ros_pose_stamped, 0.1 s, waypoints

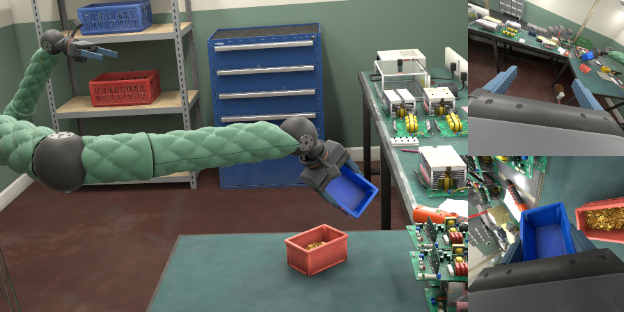R 725 -984 182, 63 -10 -77, -76 12 -64, 81. L 684 80 417, 57 -78 -27, -79 -61 11, 110. Camera -327 -1942 761, 57 76 -32, 78 -62 -8
right_pose: {position: {x: 0.7246, y: -0.9836, z: 0.1822}, orientation: {x: -0.610, y: 0.715, z: -0.260, w: 0.219}}
right_gripper: {position: 0.0810}
left_pose: {position: {x: 0.6837, y: 0.0796, z: 0.4169}, orientation: {x: 0.728, y: -0.321, z: 0.523, w: 0.306}}
left_gripper: {position: 0.1100}

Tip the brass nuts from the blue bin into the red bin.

right_pose: {position: {x: 0.7456, y: -0.9897, z: 0.1816}, orientation: {x: -0.604, y: 0.736, z: -0.297, w: 0.074}}
right_gripper: {position: 0.0719}
left_pose: {position: {x: 0.6831, y: 0.0796, z: 0.4172}, orientation: {x: 0.728, y: -0.321, z: 0.524, w: 0.306}}
